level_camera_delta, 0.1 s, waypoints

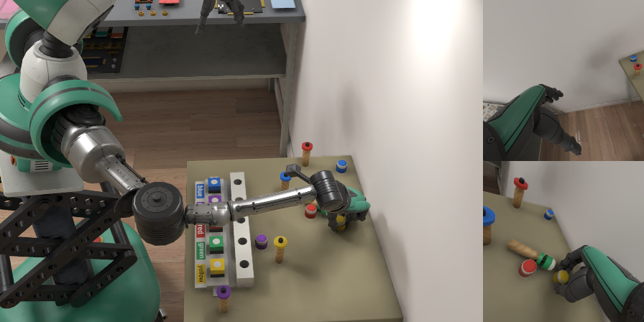R 239 944 827, 1 100 1, 71 -2 71, 20, tips 15 27 124, 24 62 126, 6 62 125, -10 41 61, -21 40 55. L -51 673 1258, 0 100 0, -91 0 -42, 96, tips 15 12 123, 21 -106 124, 4 -106 125, -13 -107 122, -28 -104 102. Base. Camera 960, 1 67 74, 100 -1 0

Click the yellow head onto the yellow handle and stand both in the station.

R499489500500500501486t502521494i498489497m500489495r500500497l500500498 L500500500 B500500500
